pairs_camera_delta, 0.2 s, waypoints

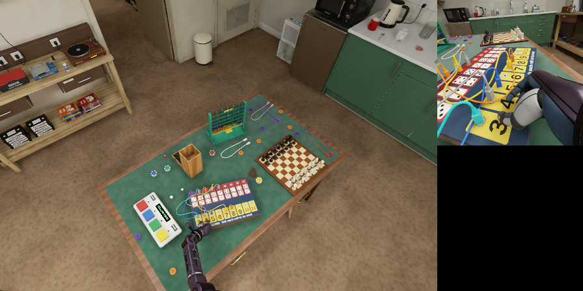R -83 441 1431, -15 -13 98, 98 -17 13, 12, tips 13 22 104, 13 57 106, 6 37 62, -8 34 56, -18 33 50. Base. Camera 1472, 0 -59 -81

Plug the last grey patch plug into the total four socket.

position x=+1 y=-11 z=-18 rotation rx=+0.0 ry=+0.1 rz=+0.0 grip=+1 thumb thumb_x=+0 thumb_y=+0 thumb_z=+0 index index_x=-1 index_y=-1 index_z=+0 middle middle_x=+0 middle_y=+0 middle_z=+0 ring ring_x=+0 ring_y=+0 ring_z=+0 little little_x=+0 little_y=+0 little_z=-1 | base forward=+0 left=+1 turn_left=+0.0
